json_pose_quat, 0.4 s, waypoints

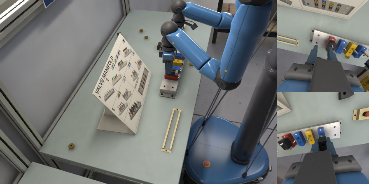R 370 -143 135, 0 -1 -100, 1 -100 1, 26. L 364 68 140, 0 0 -100, 12 -99 0, 36. Base. Camera 147 945 953, 28 -62 -73, -94 -33 -9
{"right": {"position": [0.370, -0.143, 0.135], "rotation": [0.003, 1.000, 0.006, -0.001], "gripper": 0.026}, "left": {"position": [0.364, 0.068, 0.140], "rotation": [0.000, 0.998, 0.058, 0.001], "gripper": 0.036}, "base": [0.000, 0.000, 0.000]}

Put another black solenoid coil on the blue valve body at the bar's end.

{"right": {"position": [0.371, -0.139, 0.129], "rotation": [-0.001, 1.000, 0.008, -0.001], "gripper": 0.000}, "left": {"position": [0.365, 0.067, 0.140]}, "base": [0.000, 0.000, -0.001]}
